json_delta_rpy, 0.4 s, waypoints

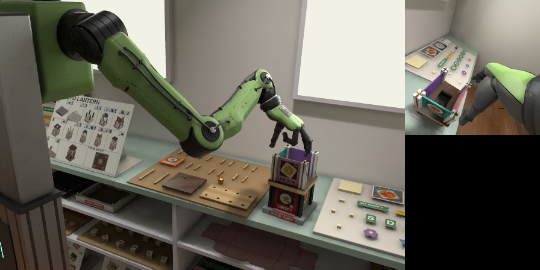R 498 -493 251, 7 -1 -100, 7 -100 1, 95, tips 15 -8 124, 24 102 126, 6 102 126, -10 40 66. Base. Camera -514 -896 685, 76 55 -35, 59 -81 1

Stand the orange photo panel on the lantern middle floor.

{"arm": {"position": {"x": -18.8, "y": 1.0, "z": -0.6}, "rotation": {"roll": 1.1, "pitch": 1.8, "yaw": -6.6}, "thumb": {"thumb_x": 0.0, "thumb_y": 0.3, "thumb_z": 0.0}, "index": {"index_x": -0.1, "index_y": -0.5, "index_z": 0.0}, "middle": {"middle_x": -0.1, "middle_y": -0.2, "middle_z": 0.0}, "ring": {"ring_x": 0.0, "ring_y": -0.1, "ring_z": -0.5}}}
